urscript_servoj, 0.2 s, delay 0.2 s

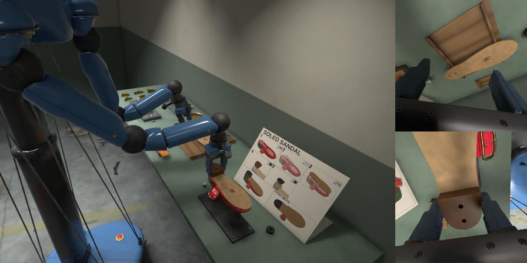R joints -18 40 62 0 -102 -101, 631 -34 1001, 0 -1 -100, -87 -49 0, 59. L joints 17 6 115 0 -103 -28, 492 343 1007, 28 9 -95, 17 97 14, 94. Torso joints 786. Base. Camera 539 -822 1641, 1 86 -51, 100 1 4
servoj([-0.3202, 0.7002, 1.0750, -0.0064, -1.7744, -1.7627]) # right
rq_move(94) # right
servoj([0.2973, 0.0962, 2.0032, -0.0032, -1.7968, -0.4943]) # left
rq_move(0) # left
set_torso([0.786])
set_base([0.000, 0.000, 0.0000])

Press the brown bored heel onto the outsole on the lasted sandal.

servoj([-0.3202, 0.6979, 1.0759, -0.0072, -1.7736, -1.7627]) # right
rq_move(59) # right
set_base([0.000, 0.000, -0.0001])
